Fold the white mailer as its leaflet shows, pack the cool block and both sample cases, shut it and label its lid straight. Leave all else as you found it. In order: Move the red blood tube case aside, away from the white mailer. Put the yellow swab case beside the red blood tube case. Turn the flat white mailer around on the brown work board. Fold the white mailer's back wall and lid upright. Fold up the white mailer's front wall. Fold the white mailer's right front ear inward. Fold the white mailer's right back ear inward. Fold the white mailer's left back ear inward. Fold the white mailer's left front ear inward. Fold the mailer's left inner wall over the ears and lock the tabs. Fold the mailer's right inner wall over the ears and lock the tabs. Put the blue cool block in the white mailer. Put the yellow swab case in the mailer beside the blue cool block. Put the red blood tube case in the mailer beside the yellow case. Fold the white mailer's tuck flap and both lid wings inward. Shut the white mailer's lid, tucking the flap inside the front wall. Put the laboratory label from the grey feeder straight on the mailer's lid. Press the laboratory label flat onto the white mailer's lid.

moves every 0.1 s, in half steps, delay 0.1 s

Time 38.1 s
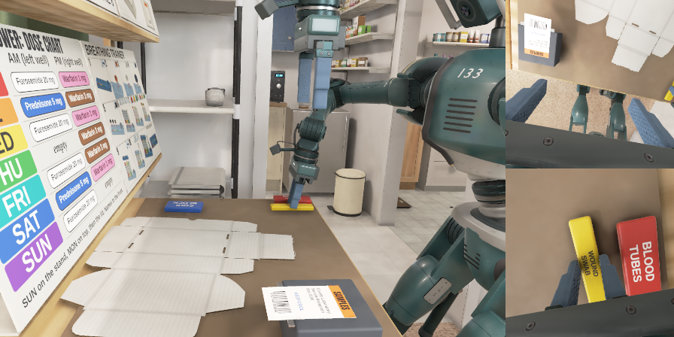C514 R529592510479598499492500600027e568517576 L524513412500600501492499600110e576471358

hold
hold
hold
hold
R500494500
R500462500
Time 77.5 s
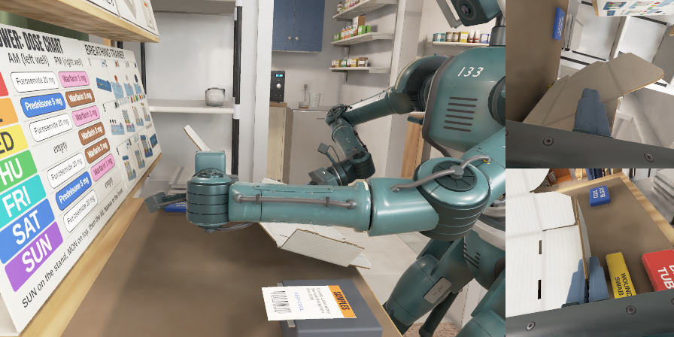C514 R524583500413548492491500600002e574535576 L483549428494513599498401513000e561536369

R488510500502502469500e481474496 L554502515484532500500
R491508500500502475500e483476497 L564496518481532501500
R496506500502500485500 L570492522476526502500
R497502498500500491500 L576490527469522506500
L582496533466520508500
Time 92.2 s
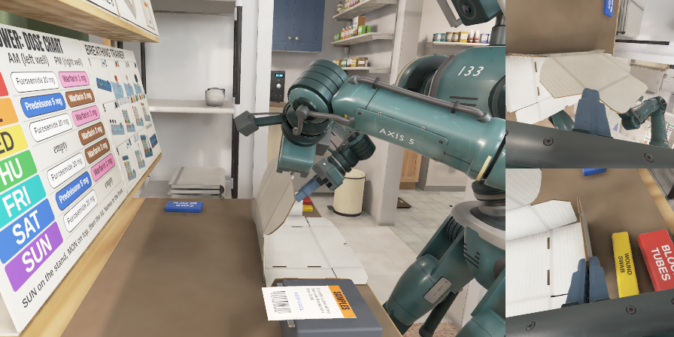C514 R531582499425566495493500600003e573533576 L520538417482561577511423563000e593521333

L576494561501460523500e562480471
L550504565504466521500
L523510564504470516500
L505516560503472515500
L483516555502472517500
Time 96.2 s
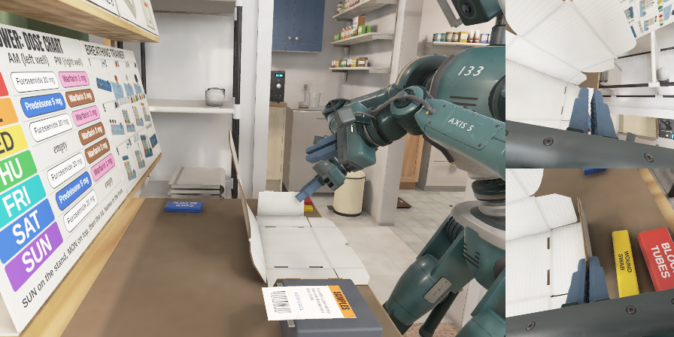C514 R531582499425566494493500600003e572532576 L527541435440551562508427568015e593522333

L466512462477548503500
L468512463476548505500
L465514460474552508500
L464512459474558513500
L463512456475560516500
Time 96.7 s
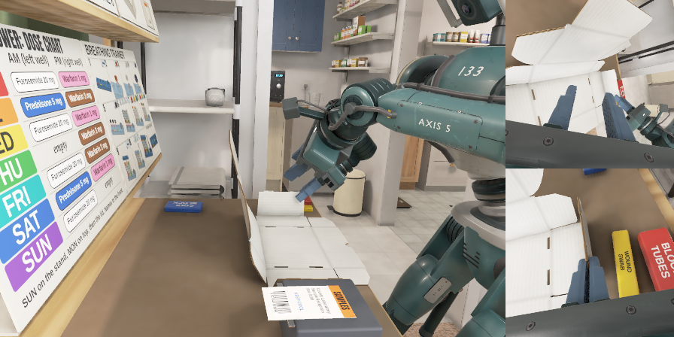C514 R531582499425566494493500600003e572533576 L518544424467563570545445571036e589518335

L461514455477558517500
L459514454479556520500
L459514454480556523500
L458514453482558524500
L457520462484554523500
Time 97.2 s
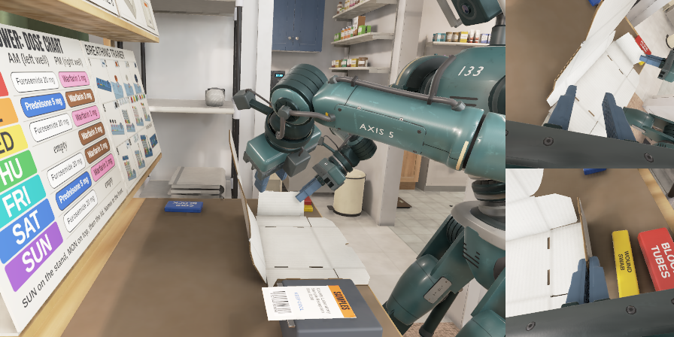C514 R531582499425566494493500600003e572533576 L507547411493574567585469543036e576520344

L459530483489540519500
L465540505495526513496
L480550528496512507500
L494554538498502503483e489516515
L499548538
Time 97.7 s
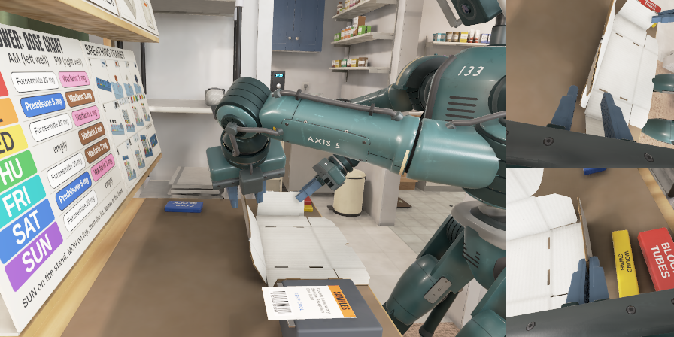C514 R531582499425566494493500600003e572533576 L499558412502577563597483519027e568523352

L499536530500500500477
L500522521
L500510509
hold
L501504503
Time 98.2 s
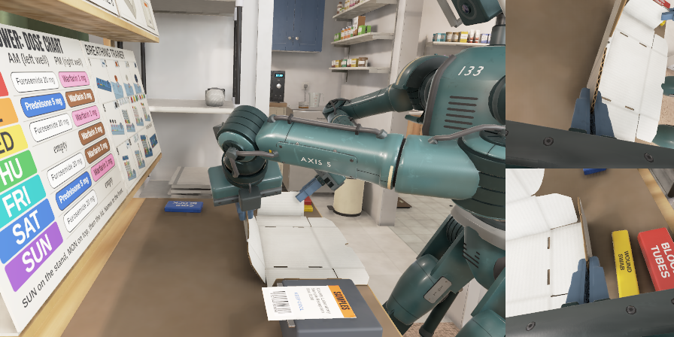C514 R531582499425566495493500600003e572533576 L499564417501577563597483519002e567525354

hold
hold
L510498503500502500500
L519492504501506503500
L532492504501506507500
L540492507500502512500
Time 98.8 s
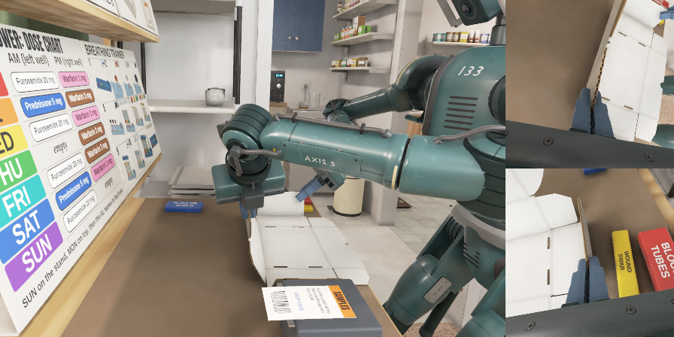C514 R531582499425566495493500600003e572533576 L501563417500577563597486517002e570525350

L547498506499502518500
L554502506499502522500
L562510508497502530500
L567518508497502537500e575496448
L571532508497504546500
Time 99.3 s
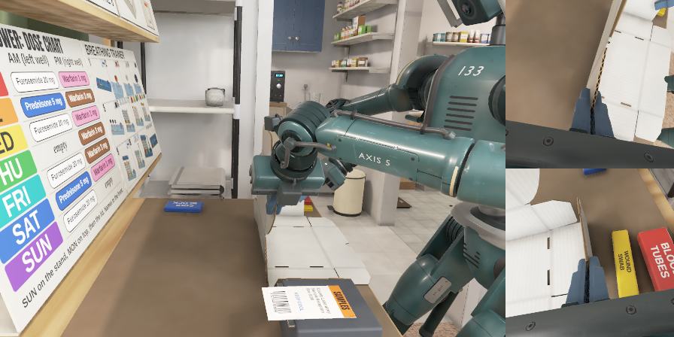C514 R532582499425566495493500600003e572532576 L514562418479576562598512518002e587525337

L572542507495504553500
L565548507495502550500
L553552507495502541500
L543552506496504535500e552524493
L531548506496504528500e540532498
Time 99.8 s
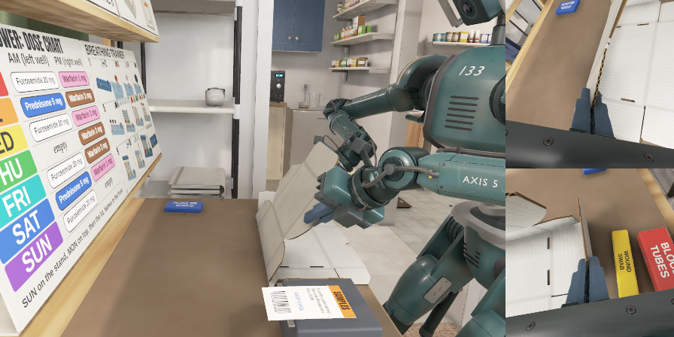C514 R532582499425566495493500600003e572532576 L531568419444558560579559517002e610526329

L518538505497502517500
L507520504499500506500
L489504503498500487500
L472488500499500469500
L457478499498498460500
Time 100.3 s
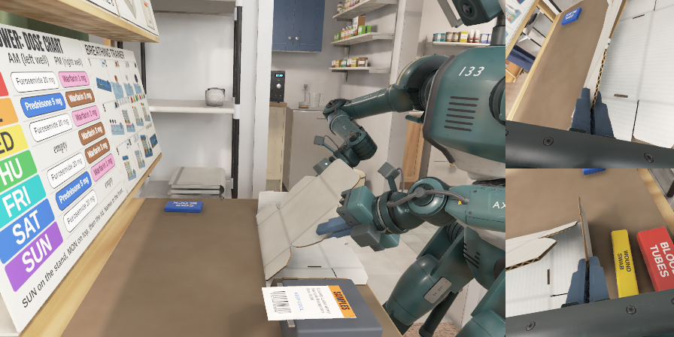C514 R532582499425566495493500600003e572533575 L533571419440553560574566516002e610527329

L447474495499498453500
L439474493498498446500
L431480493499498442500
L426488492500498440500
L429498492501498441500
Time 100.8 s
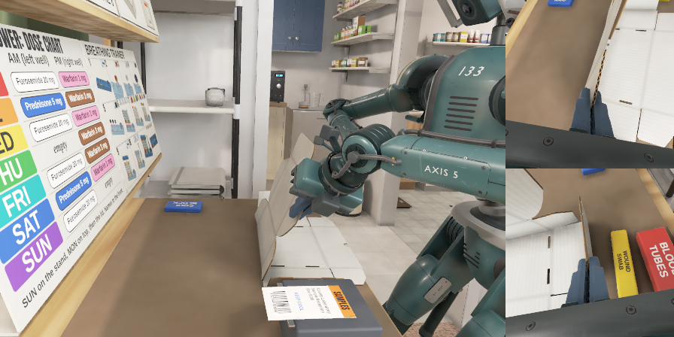C514 R532582500425566495494500600003e572533575 L517562419470572562595526516002e588526337

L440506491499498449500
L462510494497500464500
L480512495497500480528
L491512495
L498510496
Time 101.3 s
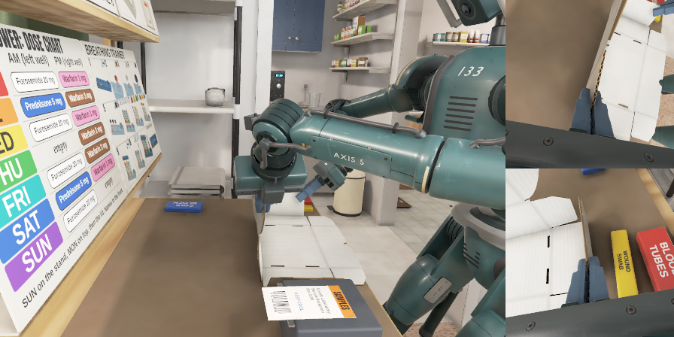C514 R532582499425566495493500600004e572533575 L506562418495577564598493516006e574526347

R498500499501498498495 L499498502498500499500
L500498500
R500500500500500500500
L500496496500500500504
L502482485
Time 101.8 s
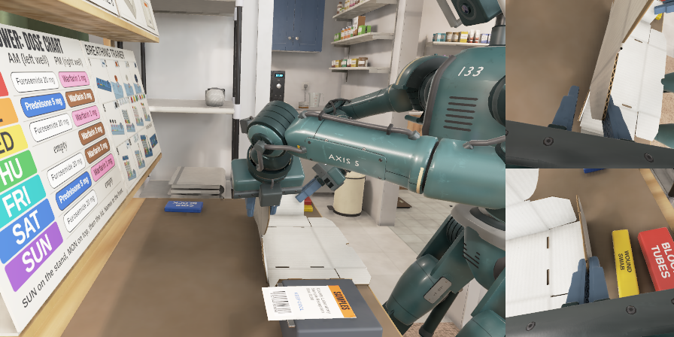C514 R532583499426567495493500600002e572533575 L506562418495577563598493516034e574526347

R500500500 L503466470e511478485
L504450456
L504450456
L500470475
L499492493500500500503
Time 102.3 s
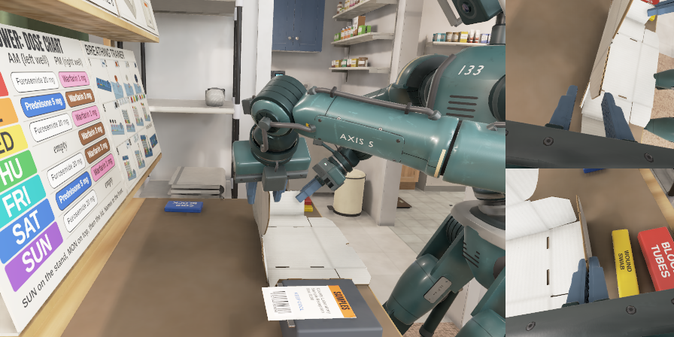C514 R532583499426567495493500600002e572532575 L507552409495577563598493516034e577521343

hold
hold
hold
hold
R500500500500500500524 L523492492492476498503
L545484489485452498500
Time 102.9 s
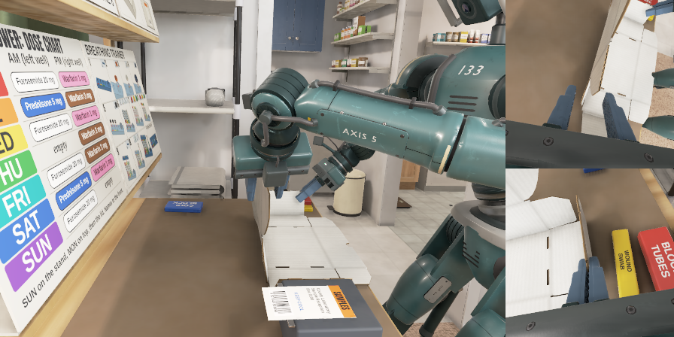C514 R531583499426567495493500600005e572532575 L508551408492579561597492523040e579520341

L553488507485444498500
L548502537486444497500
L538516551486442492500
R497498501501500498514 L531526555487442490500e469488519
R492486502503500483500 L519538552487444490500
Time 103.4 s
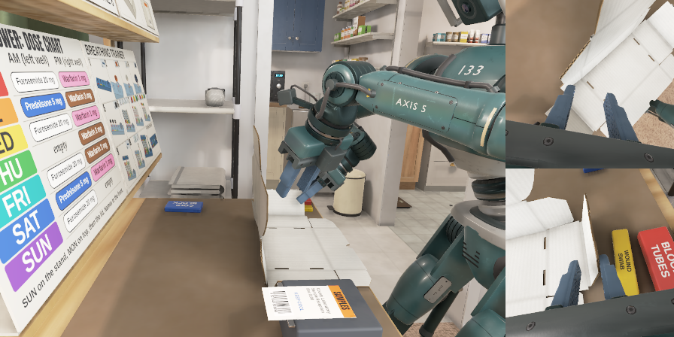C514 R531582499426567495493500600035e572532575 L520553417469587537571496570040e583516338

R487472506504502465500 L508548551488444489500
R493456508503502454500 L499552546491444488500
R504444505504496452500 L496554544492444486500
R518460492510474462500 L495558541493444484500
R526486478515448474500 L494564538495444485500
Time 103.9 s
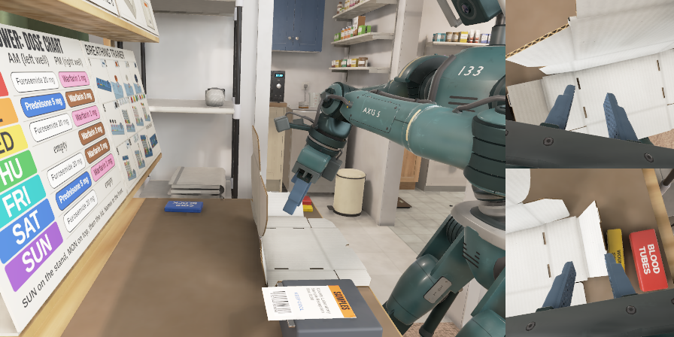C514 R531572500456589495485498599040e568520576 L520567430468594510525498597040e566520354

R530500471516434479500 L493568528496448486500e463530562
R530500471515432481500 L491572520498456487500e474528550
R529500473514432483500 L488574514499474493500
R530502471516432484500e473486478 L487572511499490497500
R534508453515440497500e457494457 L492564507
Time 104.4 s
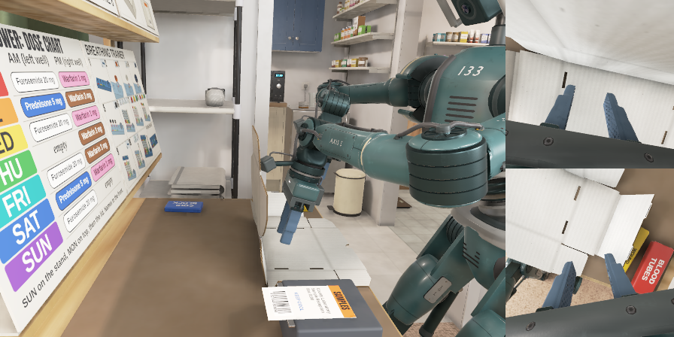C514 R539572492478597488429492570040e563517572 L518587435475597498493500600040e560529367

R536518433515448513500e443510435 L496554502
R539522423514450520500e438518414 L500540500
R538524421511450520500e444518413 L501528498
R539538432510450522500 L501530498
R537556452510452522500 L501536498
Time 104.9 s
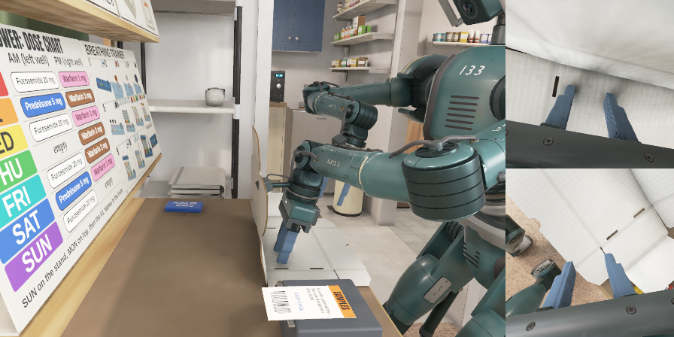C514 R550578472467594488408471526040e548521550 L517594436474597499493500600039e560532368

R524572474511452520500
R510582490512452519500 L501538498
R503556499507470511500
R500520500502488504500
R497502501500498500500
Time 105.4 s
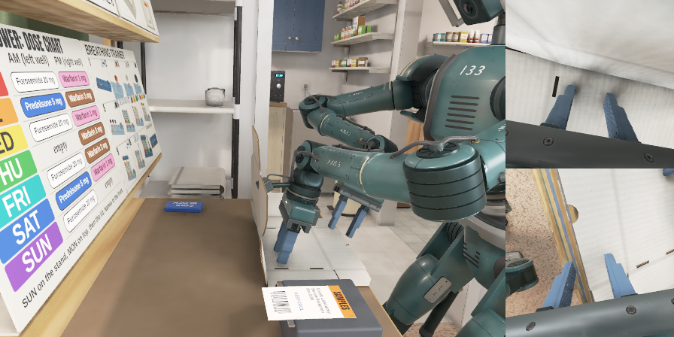C514 R554593468459590484410457493040e547529544 L517594436474597499493499600039e560532368

R496500500
R494502499
R485504494
R477504487
R478500490e495490493
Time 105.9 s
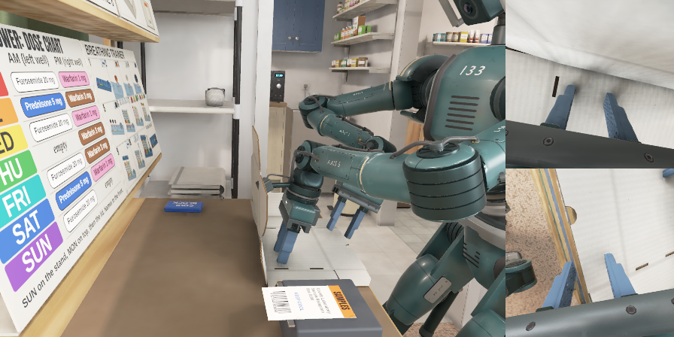C514 R552594467459589483410457494040e547529544 L517594436474597499493499600039e560532368

R486496497e496488500
R488490500e498488499
R488482500
R482474499
R475468500
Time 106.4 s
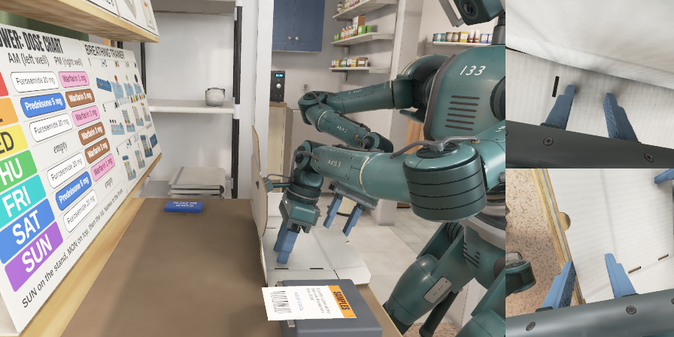C514 R551590467460590483409458493041e546525544 L517594436474597499493499600039e560532368

R464464498499502502500
R456464496
R446466494
R437470494
R438478495
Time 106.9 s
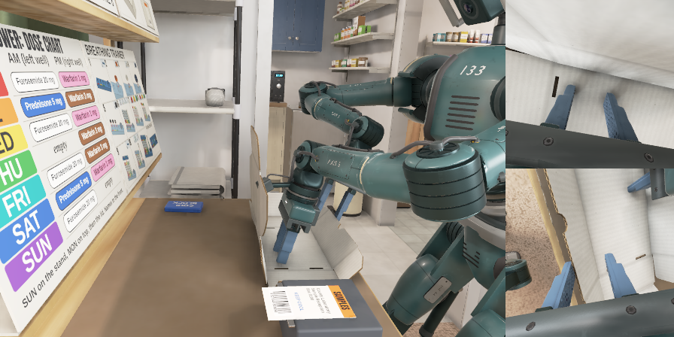C514 R542580466460590483409459494040e546518546 L517594436474596498492499600040e560533368

R443486495
R443496495501502494500
R442506497501500482500e500486500
R445514496501500478500e498490499
R449520496500502479500e498500496
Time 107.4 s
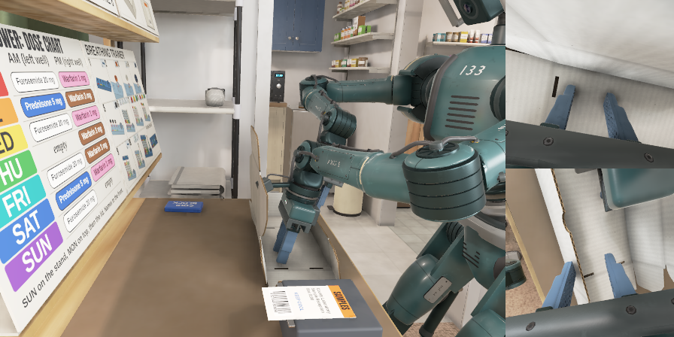C514 R529580465470594484405469494040e545514547 L517594436474596498492499600040e560533368

R458524497501500482500
R467526497501500482500
R474526497501500487500
R479526497
R480528498500500500500
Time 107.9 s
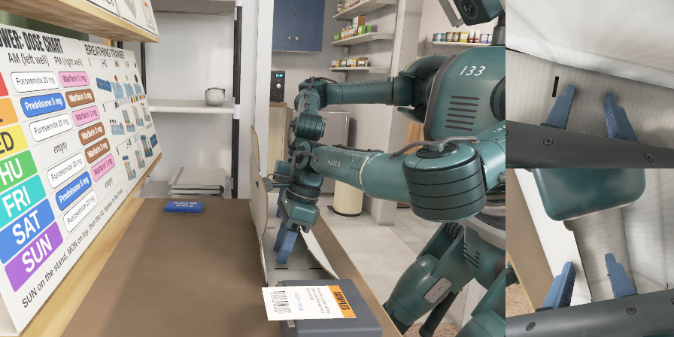C514 R523584465484598485402483493041e545516544 L517594436473596498492499600040e560533368

R480530498
hold
hold
hold
hold
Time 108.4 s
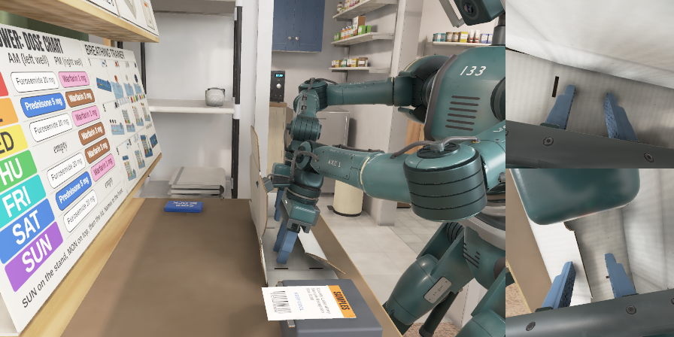C514 R522586465485598486402484493041e544517544 L517594436473596498492499600040e560533368

hold
hold
hold
hold
hold
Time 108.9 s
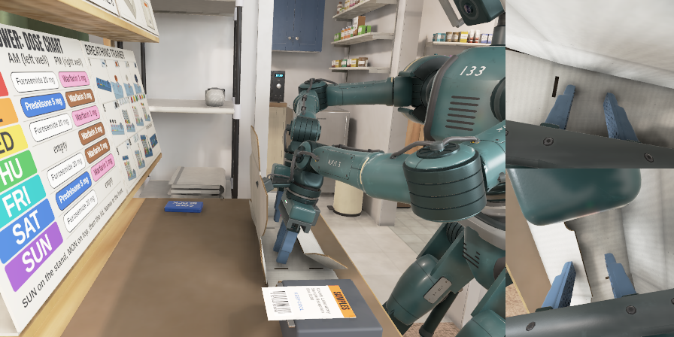C514 R521586465484598486402483493041e544517544 L517594436473596498492499600040e560533368

hold
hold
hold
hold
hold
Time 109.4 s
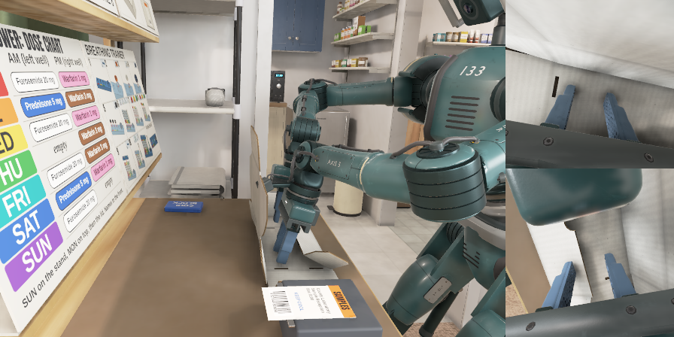C514 R521587465484598486402483493040e544518544 L517594436473596498492499600040e560533368

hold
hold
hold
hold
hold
